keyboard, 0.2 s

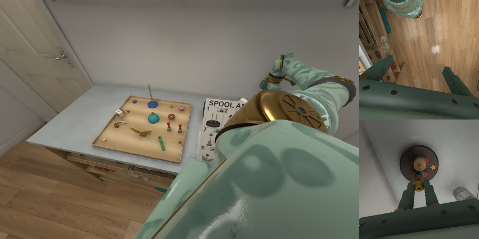R 476 442 553, 1 100 -1, -19 -1 -98, 21. L -384 226 -133, 0 100 0, -57 0 -82, 110. Base. Head -55 48. Camera 551, 0 74 67, 100 0 0

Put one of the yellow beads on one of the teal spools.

R> f11 x6
